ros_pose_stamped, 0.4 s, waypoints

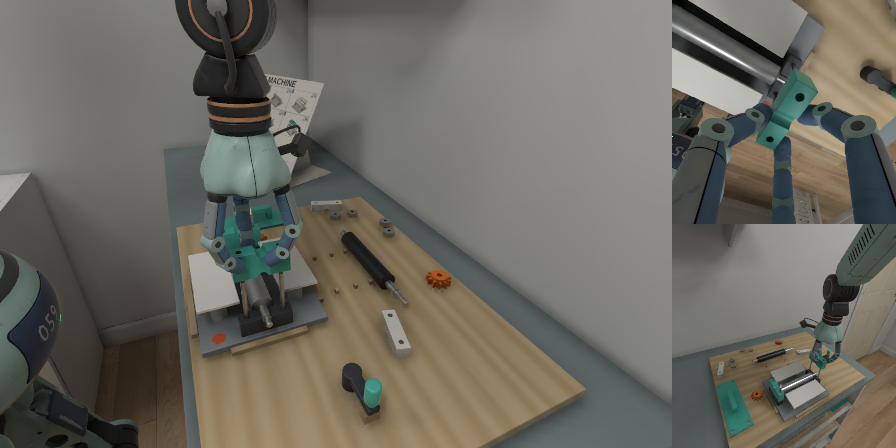R 368 -146 996, -1 -1 -100, 0 -100 1, 28, tips 0 -22 151, 19 10 146, -20 10 147. Base. Camera 308 -504 1237, 37 79 -49, 91 -41 3
pose: {position: {x: 0.3677, y: -0.1465, z: 0.9964}, orientation: {x: 1.000, y: 0.002, z: -0.008, w: 0.005}}
gripper: {position: 0.0277}
thumb: {thumb_x: 0.0000, thumb_y: -0.0218, thumb_z: 0.1511}
index: {index_x: 0.0193, index_y: 0.0100, index_z: 0.1462}
middle: {middle_x: -0.0199, middle_y: 0.0096, middle_z: 0.1469}
base: {forward: 0.0000, left: 0.0000, turn_left: 0.000}

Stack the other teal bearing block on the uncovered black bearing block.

pose: {position: {x: 0.3678, y: -0.1463, z: 0.9822}, orientation: {x: 1.000, y: 0.002, z: -0.007, w: 0.006}}
gripper: {position: 0.0129}
thumb: {thumb_x: 0.0000, thumb_y: -0.0124, thumb_z: 0.1481}
index: {index_x: 0.0159, index_y: 0.0041, index_z: 0.1441}
middle: {middle_x: -0.0170, middle_y: 0.0046, middle_z: 0.1458}
base: {forward: -0.0002, left: -0.0002, turn_left: 0.000}
